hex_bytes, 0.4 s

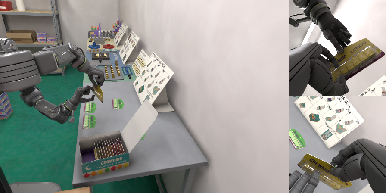R -205 396 800, 6 100 4, 84 -7 53, 0, tips 13 35 104, 21 43 105, 4 44 105, -8 34 52, -18 33 47. L -224 447 816, 88 0 48, 0 100 0, 12, tips 14 -21 91, 15 -54 93, 6 -38 52, -9 -35 47, -18 -35 43. Base. Camera 643, 3 49 87, 100 -6 0

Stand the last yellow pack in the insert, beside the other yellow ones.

7C77DF80D800800800FFF8008008008008008008008008008027FE7E07FB8017E267799F6517CF83D81EC558028227F37F97B07F480080984F8058148527FA81A834800800800
